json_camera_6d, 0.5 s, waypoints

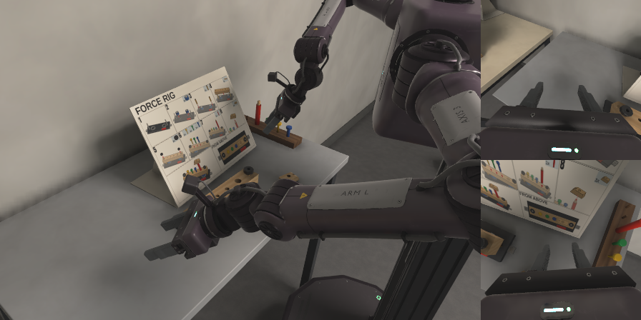R 90 -111 1173, -53 61 59, 16 -61 78, 44. L -155 154 702, -83 36 44, 20 -53 82, 70. Base. Camera 684, 5 -83 -55
{"right": {"position": [0.090, -0.111, 1.173], "rotation": [-0.835, -0.506, -0.217, 0.164, -0.605, 0.779], "gripper": 0.044}, "left": {"position": [-0.155, 0.154, 0.702], "rotation": [-0.525, -0.767, -0.368, 0.205, -0.534, 0.821], "gripper": 0.070}, "base": [0.000, 0.000, 0.000]}

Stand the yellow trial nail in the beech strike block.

{"right": {"position": [0.141, -0.187, 1.299], "rotation": [-0.524, -0.792, -0.313, 0.308, -0.519, 0.797], "gripper": 0.044}, "left": {"position": [-0.154, 0.153, 0.703], "rotation": [-0.525, -0.768, -0.367, 0.205, -0.533, 0.821], "gripper": 0.070}, "base": [0.000, 0.000, 0.000]}
